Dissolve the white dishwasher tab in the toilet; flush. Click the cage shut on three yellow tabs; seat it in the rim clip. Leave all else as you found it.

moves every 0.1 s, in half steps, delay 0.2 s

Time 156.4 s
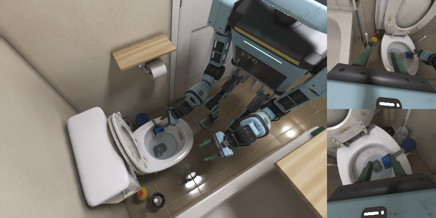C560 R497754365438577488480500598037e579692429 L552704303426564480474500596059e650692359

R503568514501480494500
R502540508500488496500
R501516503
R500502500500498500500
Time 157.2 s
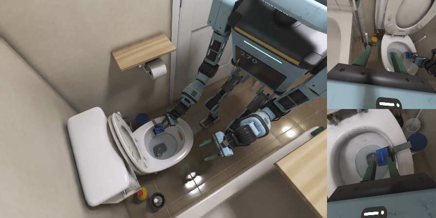C560 R498771368445580477463500593032e573692433 L552704303426564480474500596059e650692359

R502500501
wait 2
R500500500
hold
R496504500
R486518496500502500500
R477530491500504500500
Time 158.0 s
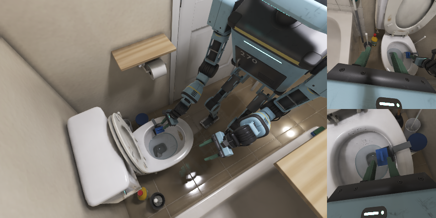C560 R497771368445580477463500593032e573692433 L552704303426564480474500596059e650692359

R477532488500504500500
R477528491
R481524493
R485522493
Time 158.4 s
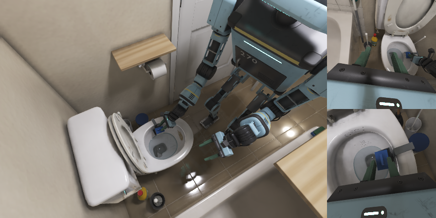C560 R493778367444580479465500594032e566690426 L552704303426564480474500596059e650692359

R493512496
hold
R500500500
hold
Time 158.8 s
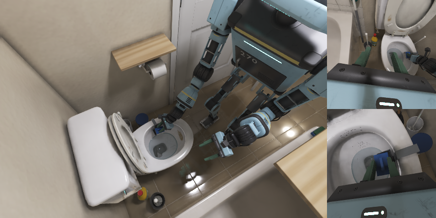C560 R491781366444580479465500594032e562688422 L552704303426564480474500596059e650692359

hold
R500504500500498500500
R499506502500494500468
R499504502
hold
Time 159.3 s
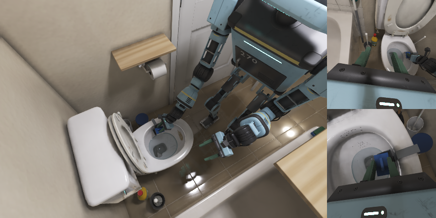C560 R490781366444580478463500593028e562688422 L552704303426564480474500596059e650692359

hold
hold
hold
hold
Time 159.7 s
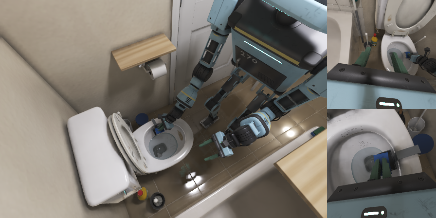C560 R490781366444580477463500593007e561688422 L552704303426564480474500596059e650692359

hold
hold
hold
hold
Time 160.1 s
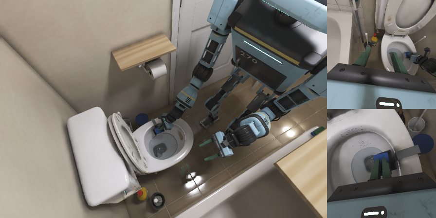C560 R490781366444580477463500593007e561688422 L552704303426564480474500596059e650692359

R499500502
R496488502500496500500
R492474505500492500500
R487472506500488500500
